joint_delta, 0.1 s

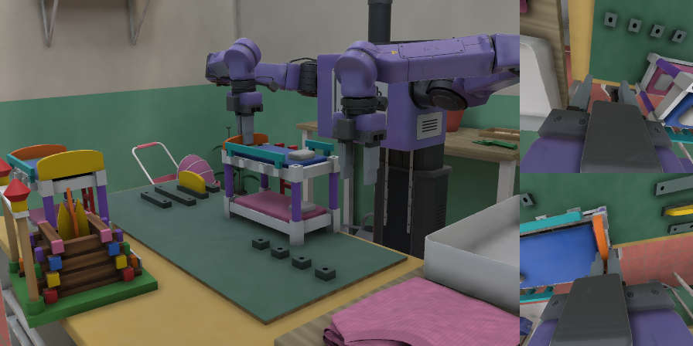R joints 101 46 92 117 -40 -117 110, 419 -125 210, 1 0 -100, 2 -100 0, 10. L joints 130 66 56 118 -42 -104 80, 438 280 191, 0 0 -100, 2 -100 0, 50. Torso joints 682. Base. Camera 1152 918 440, -58 -78 -25, -80 60 -3

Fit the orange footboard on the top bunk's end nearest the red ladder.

R506498496499507500500490 L501499500499502498500500 T499 B500500500
